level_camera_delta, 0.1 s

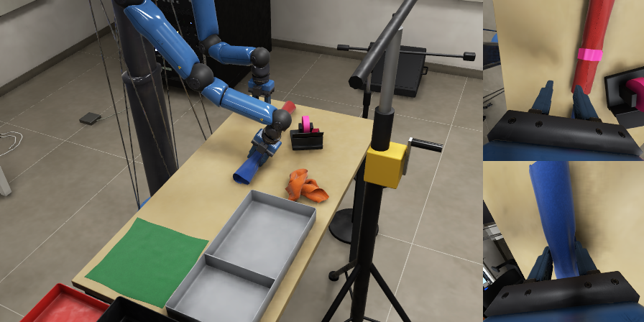R -10 1133 1507, -41 89 22, 78 47 -41, 43. L 22 1058 1754, -1 100 0, 89 1 -46, 40. Base. Camera 1165, -4 60 80, 100 6 0

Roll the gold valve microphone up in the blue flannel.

R497503501504500506510 L500500500 B500500500
